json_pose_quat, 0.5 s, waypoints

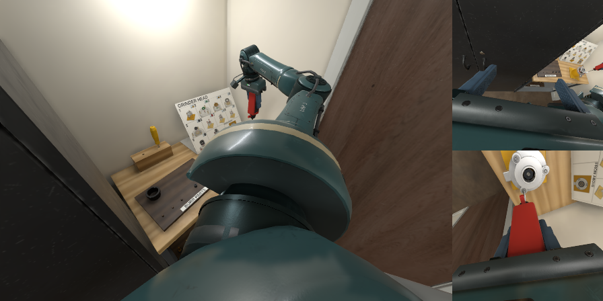R 135 -792 296, -17 -24 -96, 81 -59 0, 42. L 295 185 587, 54 -59 -60, -60 -77 21, 110. Base. Head -73 39. Camera 55 -79 576, 23 -74 -63, -95 -30 0
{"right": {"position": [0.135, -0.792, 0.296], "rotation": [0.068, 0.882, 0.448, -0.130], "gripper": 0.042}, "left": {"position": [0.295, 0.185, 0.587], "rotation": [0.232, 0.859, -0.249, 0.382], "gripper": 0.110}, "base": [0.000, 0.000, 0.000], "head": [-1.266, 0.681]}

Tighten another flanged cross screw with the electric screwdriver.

{"right": {"position": [0.134, -0.795, 0.299], "rotation": [0.067, 0.873, 0.467, -0.127], "gripper": 0.032}, "left": {"position": [0.295, 0.182, 0.587], "rotation": [0.231, 0.860, -0.249, 0.382]}}
